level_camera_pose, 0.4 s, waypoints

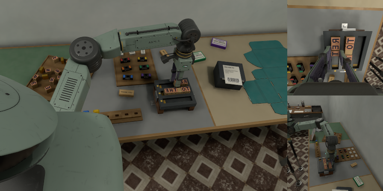R 198 771 671, 1 100 -6, 17 -6 -98, 23. Base. Camera 865, 6 80 60, 100 -7 0
R550693418501600494517494402023 B500500500

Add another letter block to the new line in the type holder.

R550693417500600500517500401038
